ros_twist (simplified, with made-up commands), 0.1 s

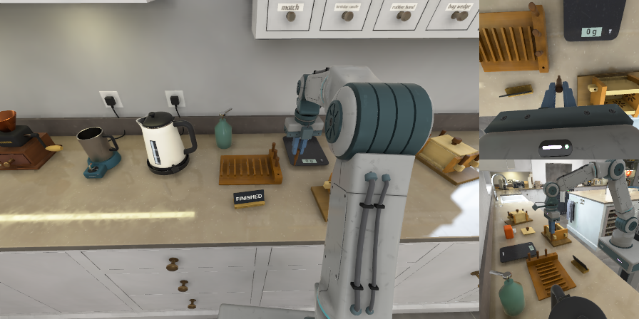R 596 -5 168, 0 0 -100, 15 -99 0, 14. Base. Camera 7 156 623, 75 6 -65, 7 -100 0

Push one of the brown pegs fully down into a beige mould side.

twist: {linear: {x: -0.017, y: -0.265, z: 0.039}, angular: {x: 0.01, y: -0.08, z: 0.28}}
gripper: {position: 0.000}
cmd_vel: {linear: {x: 0.000, y: 0.000}, angular: {z: 0.00}}
